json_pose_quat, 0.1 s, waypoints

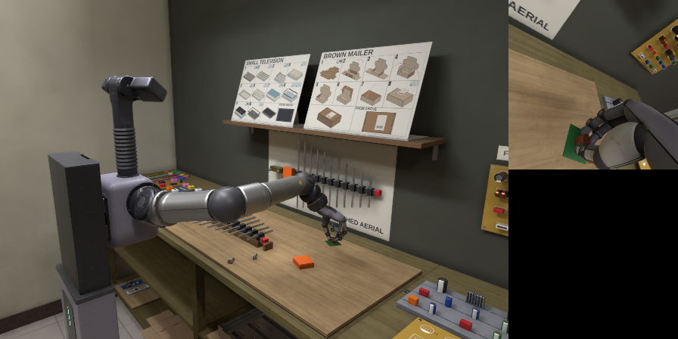R 509 -471 120, 0 -1 -100, 69 -72 1, 7, tips 14 29 104, 20 50 105, 5 48 105, -8 34 49. Base. Camera -334 -1104 572, 62 75 -22, 77 -64 0
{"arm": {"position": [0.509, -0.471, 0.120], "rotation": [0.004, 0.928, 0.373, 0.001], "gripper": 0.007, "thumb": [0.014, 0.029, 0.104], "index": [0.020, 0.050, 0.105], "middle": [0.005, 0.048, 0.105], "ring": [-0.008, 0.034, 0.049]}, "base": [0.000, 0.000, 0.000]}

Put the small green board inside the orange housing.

{"arm": {"position": [0.498, -0.362, 0.120], "rotation": [0.001, 0.863, 0.505, 0.000], "gripper": 0.000, "thumb": [0.013, 0.040, 0.101], "index": [0.020, 0.045, 0.104], "middle": [0.005, 0.042, 0.103], "ring": [-0.008, 0.035, 0.048]}}
